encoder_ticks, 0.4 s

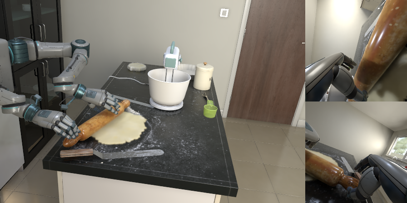R joints 124 27 42 126 -6 66 -54, 545 16 65, 45 35 -82, 87 3 49, 55, tips 15 13 122, 21 82 123, 4 83 123, -12 83 119, -27 85 106. L joints 92 58 77 124 -17 117 -155, 548 251 60, 20 60 -77, -96 -3 -28, 78, tips 15 -1 122, 21 -94 122, 4 -94 123, -12 -94 120, -28 -94 102. Torso joints 816. Camera 1179 -668 616, -38 83 -41, 89 44 8
3463,2353,2529,3477,1974,2793,1437,55,15,13,122,21,82,123,4,83,123,-12,83,119,-27,85,106,3092,2704,2926,3463,1856,3384,279,78,15,-1,122,21,-94,122,4,-94,123,-12,-94,120,-28,-94,102,816

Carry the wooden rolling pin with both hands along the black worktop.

3404,2318,2519,3432,1924,2811,1463,55,15,13,122,21,83,123,4,82,122,-12,83,119,-27,85,106,3058,2711,2904,3441,1840,3332,329,78,15,-1,122,21,-94,122,4,-94,122,-13,-95,120,-28,-95,102,816
